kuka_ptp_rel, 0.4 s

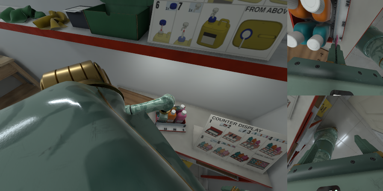R joints 17 43 -44 110 77 -110 81, 326 -249 187, 0 0 -100, 0 -100 0, 110. L joints 0 19 -17 107 61 -125 23, 320 245 158, 1 3 -100, -67 -74 -3, 2. Torso joints 619. Base. Head 57 51. Camera 54 63 791, 34 52 -78, 84 -55 0

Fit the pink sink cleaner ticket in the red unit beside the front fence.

R: PTP_REL {A1 -0.03, A2 0.03, A3 0.00, A4 0.05, A5 -0.01, A6 0.01, A7 0.01}
L: PTP_REL {A1 12.63, A2 -9.71, A3 -7.78, A4 -18.45, A5 -8.93, A6 6.94, A7 1.77}
L: GRIP(0.0)
